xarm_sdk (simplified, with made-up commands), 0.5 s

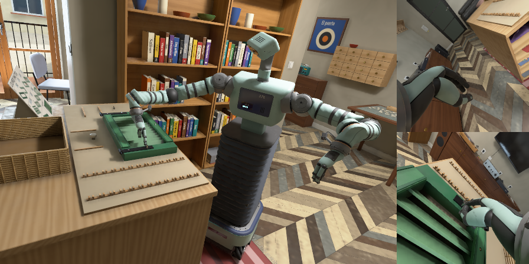R 580 -379 65, 0 0 -100, 58 81 0, 0, tips 28 65 80, 23 95 101, 5 33 54. L 520 401 162, 0 0 -100, -94 34 0, 12, tips 12 -27 104, 20 -51 105, 6 -52 105. Base. Camera 1378 320 600, -82 -40 -40, -49 86 13
right.set_servo_cartesian([580.1, -379.0, 64.5, -179.9, 0.2, 144.5])
right.set_gripper_position(0)
right.move_thumb(27.7, 65.2, 79.7)
right.move_index(22.7, 94.8, 101.1)
right.move_middle(4.5, 33.4, 54.2)
left.set_servo_cartesian([519.7, 401.0, 161.6, -180.0, -0.1, -110.1])
left.set_gripper_position(127)
left.move_thumb(12.5, -27.0, 104.2)
left.move_index(19.7, -51.4, 104.9)
left.move_middle(5.6, -51.8, 105.1)
base.move(0.0, 0.0, 0.0)

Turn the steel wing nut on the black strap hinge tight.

right.set_servo_cartesian([577.7, -351.7, 64.1, -180.0, -0.2, 145.1])
right.move_thumb(27.5, 65.6, 80.0)
right.move_index(24.6, 91.8, 102.1)
right.move_middle(4.5, 33.4, 54.1)
left.set_servo_cartesian([519.2, 400.9, 161.9, -179.9, -0.1, -110.1])
left.set_gripper_position(123)
left.move_thumb(12.6, -27.3, 104.2)
left.move_index(19.8, -51.5, 104.9)
left.move_middle(5.5, -51.8, 105.2)
base.move(-0.1, 0.0, 0.0)
